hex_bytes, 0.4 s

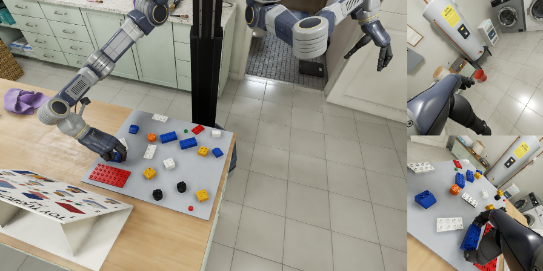R -315 670 471, 0 100 -1, 98 0 -18, 58, tips 15 11 124, 24 83 125, 6 84 125, -10 40 63, -21 39 57. L 604 440 747, 0 100 0, -76 1 65, 96, tips 15 12 123, 21 -106 124, 4 -106 125, -13 -107 122, -28 -104 102. Base. Camera 702, 2 76 65, 100 -2 0

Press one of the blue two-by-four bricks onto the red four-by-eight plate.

7A582E6B77F0811A2E8D680080D7F48007F48018017F48008017FF7DA7FA8047E5800800800800800800000800800800800800800800800800800800800800800800800800800
